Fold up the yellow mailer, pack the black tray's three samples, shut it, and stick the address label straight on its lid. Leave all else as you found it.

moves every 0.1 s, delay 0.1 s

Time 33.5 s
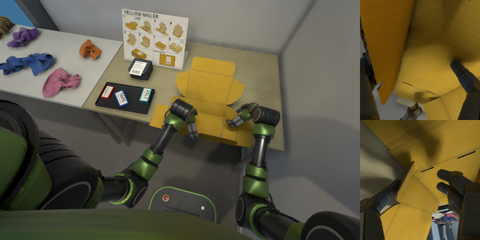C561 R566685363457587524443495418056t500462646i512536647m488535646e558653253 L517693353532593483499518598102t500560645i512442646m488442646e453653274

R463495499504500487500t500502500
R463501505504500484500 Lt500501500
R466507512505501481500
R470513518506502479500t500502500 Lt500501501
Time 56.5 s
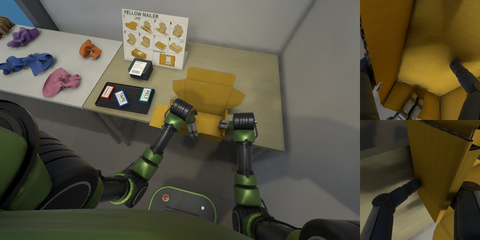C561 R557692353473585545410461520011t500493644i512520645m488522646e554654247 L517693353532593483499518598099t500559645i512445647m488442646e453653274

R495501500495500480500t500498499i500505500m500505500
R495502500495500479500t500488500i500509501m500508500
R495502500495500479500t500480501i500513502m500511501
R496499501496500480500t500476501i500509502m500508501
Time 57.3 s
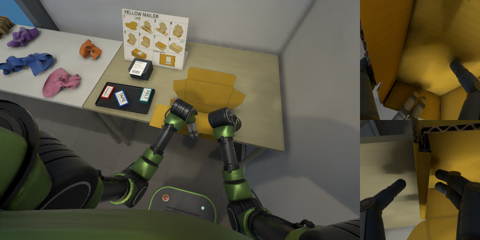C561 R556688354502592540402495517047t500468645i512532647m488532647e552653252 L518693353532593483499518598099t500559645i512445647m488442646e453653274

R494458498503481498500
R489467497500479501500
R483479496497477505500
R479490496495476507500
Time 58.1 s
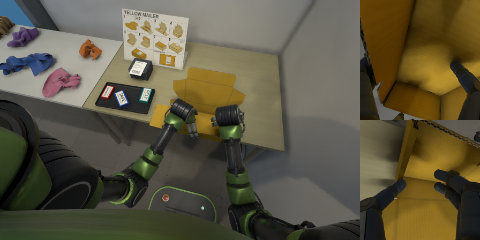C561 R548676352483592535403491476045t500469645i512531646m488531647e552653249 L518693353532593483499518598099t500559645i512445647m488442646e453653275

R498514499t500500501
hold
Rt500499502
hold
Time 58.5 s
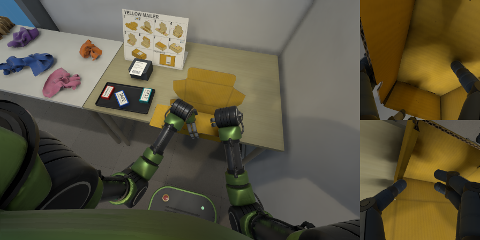C560 R548676353484592536403492476044t500469644i512531646m488531647e553654250 L518693353532593483499518598100t500560644i512445647m488442646e454653275

hold
R497515500
R496517500t500498503
hold
R496517500
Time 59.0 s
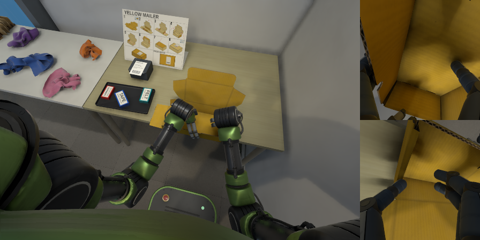C560 R548676353485592536403493476044t500469644i512531646m488531647e553654250 L518693353532593483499518598100t500561644i512445647m488442646e454653275

Rt500498503
hold
hold
R499508501497499505500
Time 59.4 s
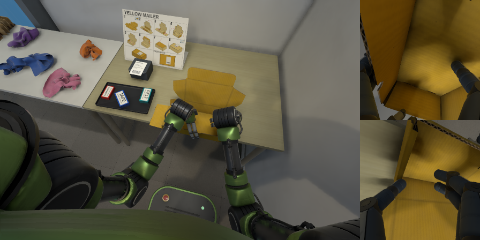C560 R548676353486592537403494476046t500468646i512531646m488531647e553654250 L518693353532593483500519598100t500561644i512445647m488442646e454653276

R501500500497500505500
R508495502498506502500
R515494503499513498500t500499501
R521496505500520495500t500499500
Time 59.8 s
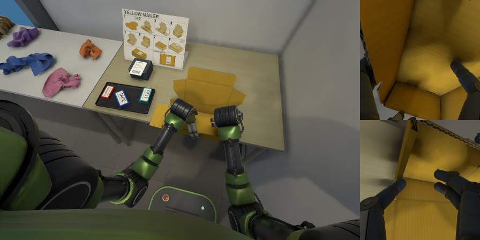C561 R548675352486592535403493479047t500467648i512531646m488531647e552653250 L518692353532593483500518598099t500560644i512445647m488442646e453653275

R522502504499524493500t500501498
R517518503497525494500
R509530503495524496500
R504528501496518498500
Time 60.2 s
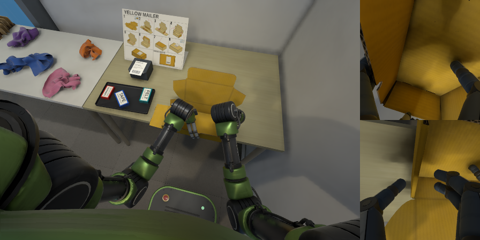C561 R555677354500593536400499503046t500468646i512531646m488531647e551653254 L518693353532593483500518598099t500560645i512445647m488441646e453653275

hold
hold
hold
R500501500
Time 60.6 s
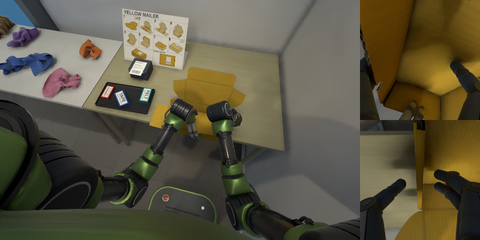C561 R555683354505594533401500515046t500468646i512531646m488531647e551652256 L518693353532593483499518598099t500560645i512445647m488441646e453653274

R500501500
R500502500t500505500i500496500m500495500
R499510500499501499500i500495500
R499519500498502498500t500505500m500495500
R499527500498503496500t500505500i500495500m500495500
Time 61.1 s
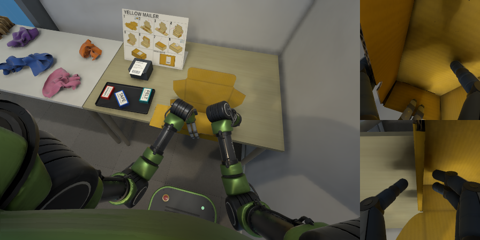C561 R555685354506595532401501516038t500472646i512527646m488527647e551652257 L518693353532593483499518598099t500560645i512445647m488441646e453653274

R499529500498503496500t500505500i500495500m500495500
R499522500t500505500i500495500m500495500
R500513500499501498500t500505500i500495500m500495500
R500505500t500505500i500495500m500495500
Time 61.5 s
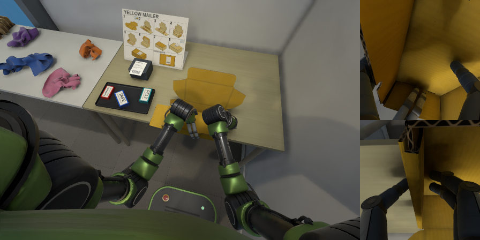C561 R555692354510595530402505519027t500478646i512522646m488522647e550652257 L518693353532593483499518598099t500560645i512445647m488441646e453653274

Rt500505500i500495500m500495500
Rt500505500i500495500m500495500
Rt500505500i500495500m500494500
Rt500505500i500495500m500494500
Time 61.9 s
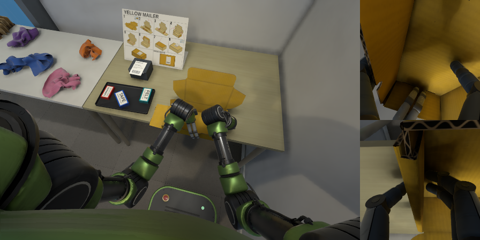C561 R555693354511595530402506519016t500484646i512516646m488516647e550652257 L518693353532593483499518598099t500560645i512445647m488441646e453653274

Rt500505500i500495500m500494500
R501500499500500503500t500503500i500499500m500494500
R501499499501499505500t500504498i500497499m500496499
R502500499501498507500t500513494i500491496m500491495
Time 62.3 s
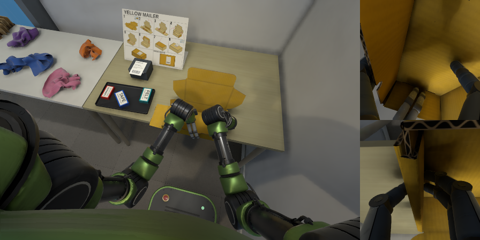C561 R555693354510595530402504519009t500487646i512514647m488512648e550652257 L518693353532593483499518598099t500560645i512445647m488441646e453653274

R502500499501498507500t500520489i500484493m500485492
R502500499501498507500t500521489i500482492m500482491
R501499499502498507500
R501498499502498508500
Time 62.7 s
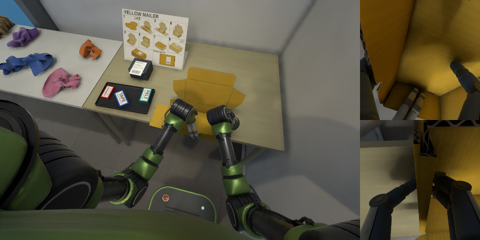C561 R556694354502595531401497517004t500490644i512511646m488510646e551652256 L517693353532593483499518598099t500560645i512445647m488441646e453653274

R502498499501498508500
R502498499501498508500
R502498499501498507500
R501498499501499505500
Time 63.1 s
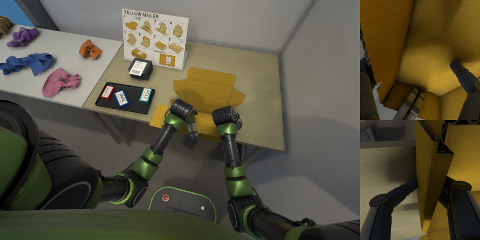C561 R556693354492594532402487514004t500490644i512512646m488510646e552653254 L517693353532593483499518598099t500559645i512445647m488441646e453653274

hold
hold
hold
hold
R500498500500500497500t500509496i500492497m500491496
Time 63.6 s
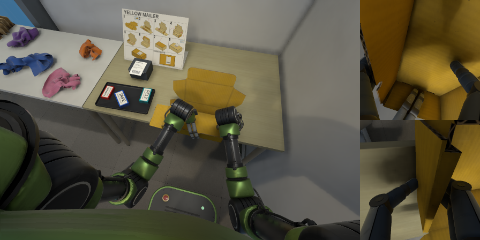C561 R556694354490594533402485514004t500490644i512512646m488510646e553653253 L517693353532593483499518598099t500559645i512445647m488441646e453653274

R499498500500501494500t500499500i500499500m500499500
R498498500501501492500t500498500i500501500m500501500
R497496500501501491500t500497500i500502500m500502500
R498484499503498492500t500497499i500504499m500504499
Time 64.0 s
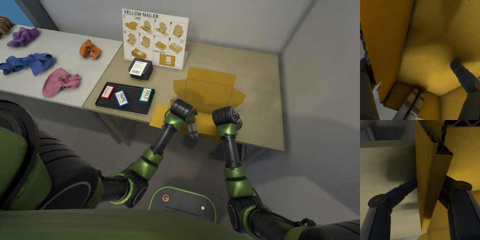C561 R556693354497594533401492514009t500487644i512514647m488512647e552653254 L518693353532593483499518598099t500560645i512445647m488441646e453653274

R498470499505494494500t500492500i500508499m500509499
R499458498507491495500t500481501i500516500m500517500
R498453498508489496500t500484501
R494457497506486498500t500489501
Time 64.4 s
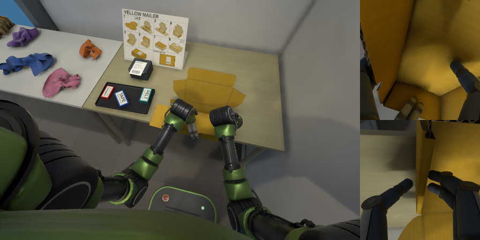C561 R556684354500593538400497508031t500476645i512524646m488523646e552653252 L518693353532593483499518598099t500560645i512445647m488441646e453653274

R488466497503482501500
R481479496498478505500m500502500
R478490496495477507500
R481501497495481506500
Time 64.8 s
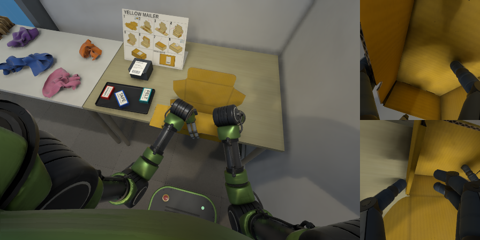C561 R552674353491592539401495489044t500469645i512530646m488530647e552653250 L518693353532593483499518598099t500560645i512445647m488441646e453653275

R487510498497488504500
R493515499
R496517500
R498514500
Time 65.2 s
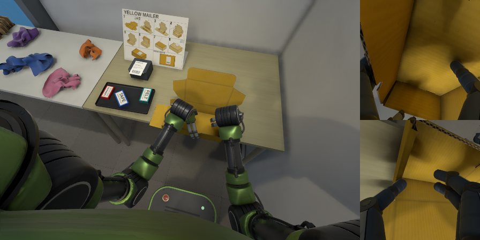C561 R547676353483592535403491476044t500469645i512530646m488530647e552653250 L518693353532593483499518598099t500560645i512445647m488442646e453653275

hold
R498513499t500498501
Rt500498502
Rt500497502
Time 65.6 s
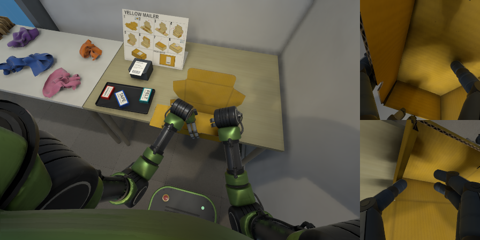C560 R547677353484592536403492476043t500470644i512530646m488530647e553654249 L518693353532593483499519598099t500560645i512445647m488442646e454653275

hold
Rt500497503
hold
R498509501497497503500t500491503i500505500m500505500 L499502497t500494502i500503501m500504501
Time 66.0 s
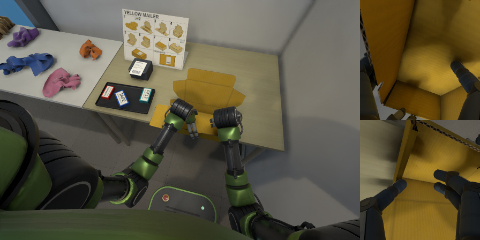C560 R547677353484592536403493476044t500470645i512530646m488530647e553654249 L518693353532593483499519598099t500560644i512445647m488443646e454653275

R496504503496492502500t500490502 L498486496t500485502i500509501m500510501
R493500506496485500500t500489502 L496469496t500476501i500516500m500517501
R490499510496478498500t500489501 L495451498t500473499i500519499m500519500
R489496512496473497500t500493500 L487449503499499499500t500479497i500517498m500517498
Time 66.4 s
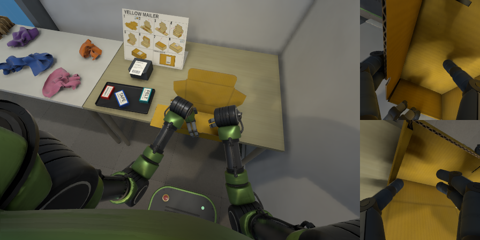C561 R545677353481593530407492464058t500460647i512535646m488535647e552653250 L516686351531593480499522598064t500539646i512459647m488457647e454653275

R490495509497473496500t500502499 L477463511501498497500t500477494i500522496m500522496
R493496505498480497500t500505499 L478480511t500504500i500500501m500502499
R496498502 L485493508t500510502i500495501m500497501
hold
